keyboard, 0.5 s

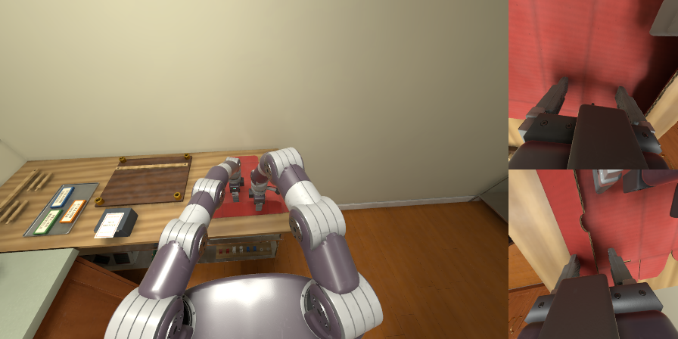R 20 803 506, -2 100 6, -6 -7 100, 55. L -96 825 580, 0 100 1, 7 1 -100, 91. Base. Camera 840, 0 74 67, 100 0 0

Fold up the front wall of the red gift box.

R> d67 r8 s66 k3
